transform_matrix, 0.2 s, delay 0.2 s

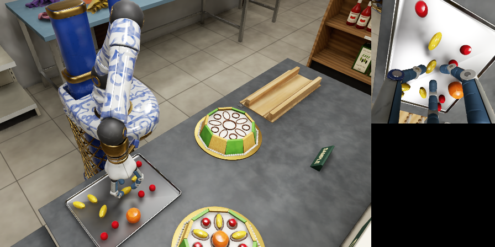R 427 -185 895, -1 1 -100, 100 -9 -1, 33, tips 0 -25 147, 21 12 147, -21 12 147. Base. Camera 940 -403 1675, -53 49 -69, 68 74 1
matrix: 0.088 0.996 -0.006 0.427 0.996 -0.088 0.005 -0.185 0.005 -0.007 -1.000 0.895; gripper: 0.033; thumb: 0.000 -0.025 0.147; index: 0.021 0.012 0.147; middle: -0.021 0.012 0.147
base: 0.000 0.000 0.000

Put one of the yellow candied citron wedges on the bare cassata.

matrix: 0.149 0.989 -0.009 0.422 0.989 -0.149 0.008 -0.185 0.006 -0.010 -1.000 0.873; gripper: 0.025; thumb: 0.000 -0.020 0.147; index: 0.017 0.010 0.147; middle: -0.017 0.010 0.147
